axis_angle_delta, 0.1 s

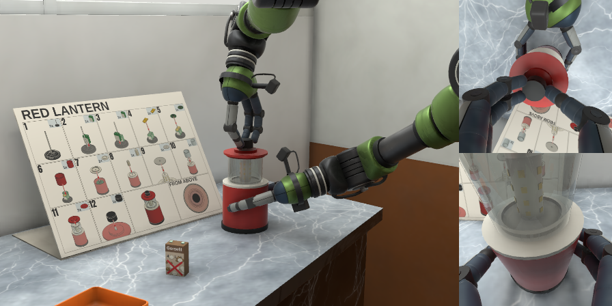R 568 -145 717, 90 19 -38, 21 -98 -1, 88, tips 0 -52 145, 12 53 147, -12 53 147. L 578 -140 851, 4 -18 -98, -23 95 -18, 22, tips 0 20 145, 12 -19 146, -12 -19 146. Base. Camera -336 787 1095, 70 -68 -21, -69 -72 0

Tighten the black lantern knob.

right position: 0.0 0.0 -0.1; rotation: 0.13 0.83 0.54 0.1; gripper: 7.3; thumb: 0.0 3.4 -0.4; index: 0.0 -2.9 -0.1; middle: 0.0 -2.9 -0.1
left position: 0.1 -0.1 -0.1; rotation: 0.01 -0.01 -1.00 38.5; gripper: 0.7; thumb: 0.0 -1.9 -0.8; index: 0.0 1.4 -0.5; middle: 0.0 1.5 -0.5
base: 0.0 0.0 0.0
